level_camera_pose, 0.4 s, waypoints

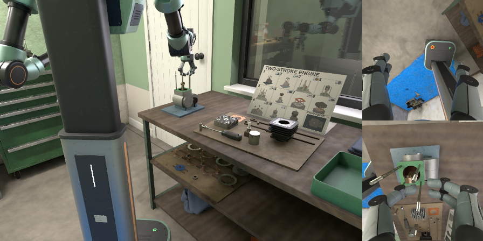R 27 332 1446, -3 100 -1, 73 3 69, 17, tips 0 -18 130, 12 16 131, -12 17 131. L -535 365 1134, 0 100 0, 100 0 -8, 126, tips 0 75 145, 12 -74 147, -12 -74 147. Base. Camera 540, -1 40 92, 100 2 0
R507583612497600499573503569017t500500500i500500500m500500500 L366591534500600500600500492126t500500500i500500500m500500500 B500500500

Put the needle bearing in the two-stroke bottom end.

R507582612497600499573502569017m500501500
